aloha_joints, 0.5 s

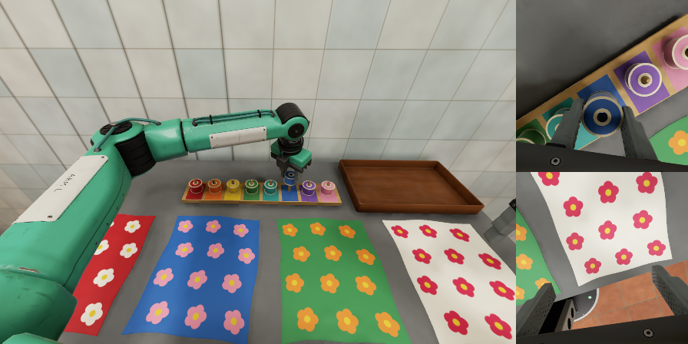R joints 140 76 -122 123 -72 98 -135, 426 -390 211, 0 0 -100, 0 -100 0, 110. L joints 89 19 -88 84 82 -83 33, 668 18 80, 17 -8 -98, -53 -85 -2, 41. Torso joints 522. Base. Head 11 39. Camera 139 15 524, 76 16 -63, 20 -98 0
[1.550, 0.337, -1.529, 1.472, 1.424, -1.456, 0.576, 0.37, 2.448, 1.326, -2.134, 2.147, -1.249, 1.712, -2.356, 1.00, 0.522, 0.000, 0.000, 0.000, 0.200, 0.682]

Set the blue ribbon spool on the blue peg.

[1.517, 0.337, -1.541, 1.473, 1.395, -1.430, 0.579, 0.33, 2.448, 1.326, -2.134, 2.147, -1.249, 1.712, -2.356, 1.00, 0.522, 0.000, 0.000, 0.000, 0.200, 0.683]
